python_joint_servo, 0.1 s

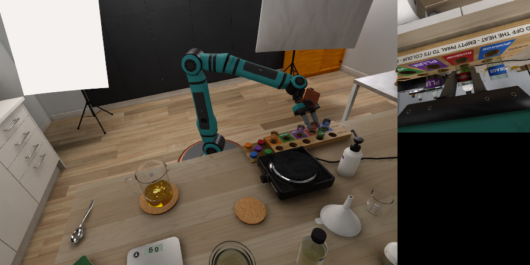R joints -56 -11 120 -56 55 87, 497 373 965, 79 -5 -61, 7 100 1, 31. Base. Camera 1166 -327 1603, -79 17 -59, 28 95 -12
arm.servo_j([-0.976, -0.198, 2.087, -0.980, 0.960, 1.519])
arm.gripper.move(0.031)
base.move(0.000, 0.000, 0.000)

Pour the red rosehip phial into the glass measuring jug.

arm.servo_j([-0.976, -0.198, 2.087, -0.977, 0.960, 1.518])
arm.gripper.move(0.000)
